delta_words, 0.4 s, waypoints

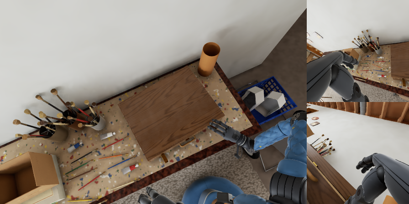R 242 1100 241, -72 42 55, -45 -89 9, 83, tips 17 -4 124, 28 96 125, 6 96 125, -17 96 121. L -17 585 -75, 0 100 0, 93 0 -36, 96, tips 17 13 122, 29 -106 123, 6 -107 125, -18 -107 121. Camera 1944, -9 93 35, 100 9 0

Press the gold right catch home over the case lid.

R left 10 up 14 away 17 tipaway 0 close 1t500500500i500500500r500500500 L right 0 tipaway 0
